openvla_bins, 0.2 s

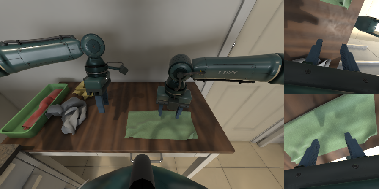R 108 80 455, 0 75 66, 98 13 -15, 56. L -144 42 422, 0 89 46, 1 46 -89, 40. Base. Head 0 42. Camera 1284, 0 -74 -67

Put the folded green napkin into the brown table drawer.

117 139 139 128 115 116 131 128 128 128 128 128 128 94 128 128 128 128 128
